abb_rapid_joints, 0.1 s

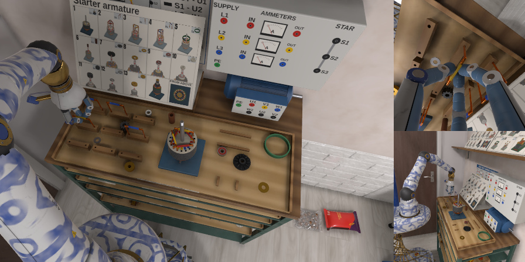R joints -52 33 -26 92 17 59 20, 475 269 91, 0 0 -100, 100 1 0, 4, tips 0 -15 147, 7 3 147, -6 3 147. Torso joints 507. Base. Camera 120 -158 797, 48 7 -87, 22 -97 4
MoveAbsJ [-51.6,33.2,-26.2,92.0,16.6,58.9,20.1], vmax, fine, tool0;
g_MoveTo 3.7;
Set_thumb [0.0,-15.3,146.6];
Set_index [6.6,2.9,146.7];
Set_middle [-6.5,2.9,146.8];
Set_torso [506.7];
Set_base [0.0,0.0,0.0];

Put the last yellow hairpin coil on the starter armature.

g_MoveTo 1.8;
Set_thumb [0.0,-2.0,139.4];
Set_index [-11.0,-6.7,134.1];
Set_middle [11.7,-6.7,134.3];
Set_base [0.0,0.1,0.0];
